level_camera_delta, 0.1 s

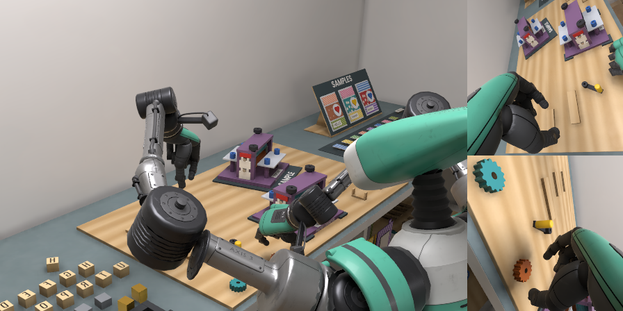R 122 690 1200, 21 82 53, -93 0 37, 32, tips 15 14 124, 15 79 125, 7 43 74, -10 40 66, -21 40 59. L -88 514 1168, 0 100 0, -34 0 -94, 20, tips 15 -22 124, 15 -71 125, 6 -44 74, -10 -40 66, -21 -39 59. Base. Camera 1566, 1 37 93, 100 -2 0

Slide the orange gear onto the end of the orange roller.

R501520501500500500497t500504500i500498500m500500500l500500500 L500500500500500500501t500500500i500500500m500500500r500500500l499500499 B500500500
